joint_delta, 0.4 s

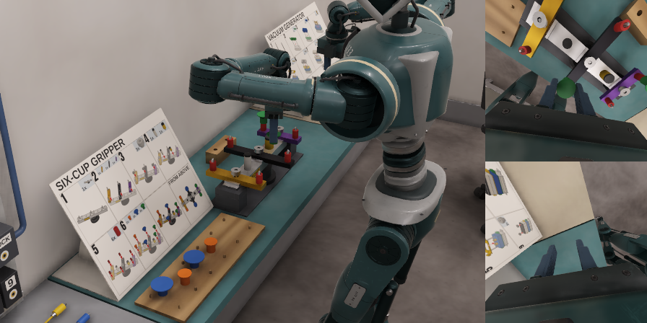R joints 60 93 -67 121 -92 84 -52, 326 -419 171, -1 -1 -100, -98 17 0, 39. L joints 96 20 -101 119 -89 80 -58, 326 26 171, -1 1 -100, 41 -91 -1, 33. Torso joints 484. Base. Camera -351 1486 1027, 40 -76 -50, -88 -47 0

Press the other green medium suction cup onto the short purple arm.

R500500500500500499500500 L478286528302516514554499
